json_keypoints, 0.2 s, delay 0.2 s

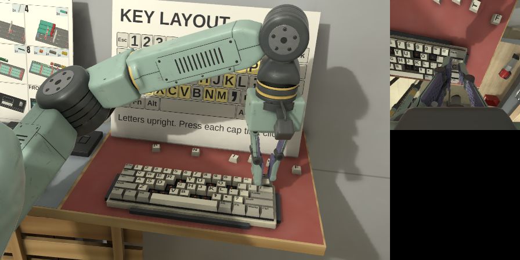R 463 -478 69, 1 -1 -100, -4 -100 1, 14. Camera -89 -306 474, 86 -7 -50, -6 -100 4
{"arm": {"points": [461.6, -476.1, 189.3, 463.7, -460.8, 69.1, 462.5, -494.8, 69.6]}}

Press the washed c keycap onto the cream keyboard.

{"arm": {"points": [462.9, -354.5, 189.3, 464.5, -344.3, 69.3, 461.5, -364.1, 69.2]}}
